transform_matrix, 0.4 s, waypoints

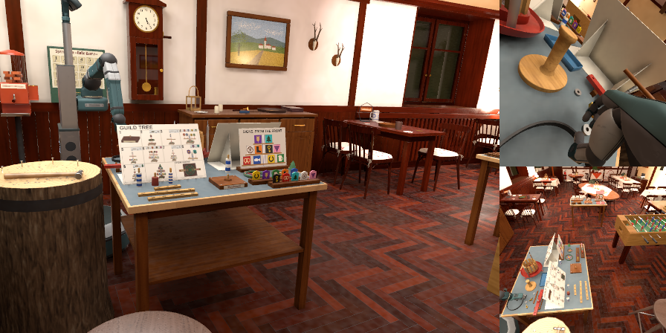R 188 -542 803, 0 0 -100, 20 -98 0, 13, tips 17 27 106, 17 66 107, 6 43 74. Base. Camera -224 -2685 1311, 48 84 -25, 87 -48 5
matrix: 0.979 0.204 0.000 0.188 0.204 -0.979 0.001 -0.542 0.000 -0.001 -1.000 0.803; gripper: 0.013; thumb: 0.017 0.027 0.106; index: 0.017 0.066 0.107; middle: 0.006 0.043 0.074
base: 0.000 0.000 0.000

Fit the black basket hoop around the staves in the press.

matrix: 0.979 0.204 0.001 0.188 0.204 -0.979 0.001 -0.541 0.001 -0.001 -1.000 0.780; index: 0.017 0.067 0.107; middle: 0.006 0.044 0.074
